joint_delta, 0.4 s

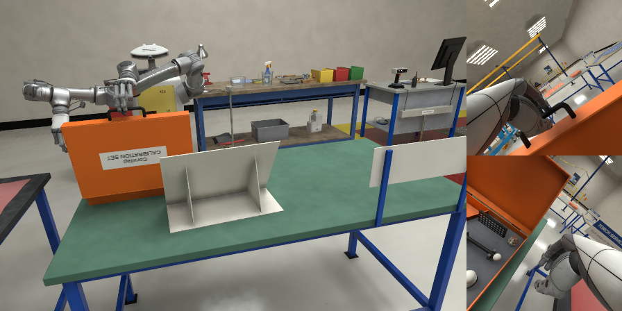R joints 68 94 -58 106 -97 62 -145, 588 -390 194, 0 0 -100, 100 -1 0, 27, tips 15 29 134, 25 73 135, 7 72 136, -10 43 71. L joints 117 24 -102 70 50 -57 94, 851 -103 392, 57 -1 -82, -82 1 -57, 9, tips 17 -39 134, 26 -64 136, 7 -65 136, -11 -44 71. Torso joints 633. Base. Camera 1975 48 630, -91 19 -38, 23 97 -5

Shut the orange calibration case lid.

R499499499499499500500500t500500500i500500500m500501500r500500500 L552580528733527382576499t500501500i500502499m500502500r500501501 B500500500
